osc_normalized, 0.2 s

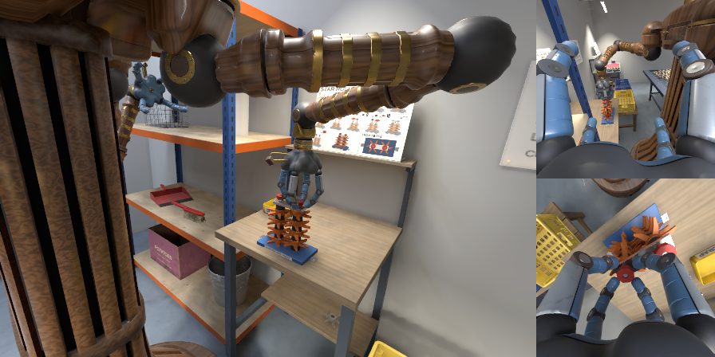R 465 -241 195, 0 0 -100, 98 22 0, 41, tips 0 -31 179, 30 0 179, 0 31 179, -30 0 178. L 300 303 549, -5 -100 4, -74 7 67, 195, tips 0 110 179, 110 0 179, 0 -110 179, -110 0 179. Base. Camera -200 -653 495, 74 61 -28, 65 -76 4

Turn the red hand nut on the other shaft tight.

[-0.002, 0.003, 0.005, 0.012, 0.005, 0.580, 0.58, 0.000, 0.000, 0.000, 0.000, 0.000, 0.000, 0.000, 0.000, 0.000, 0.000, 0.000, 0.000, 0.002, 0.004, -0.001, 0.000, 0.000, 0.000, -1.00, 0.000, 0.000, 0.000, 0.000, 0.000, 0.000, 0.000, 0.000, 0.000, 0.000, 0.000, 0.000, 0.000, 0.000, 0.000]
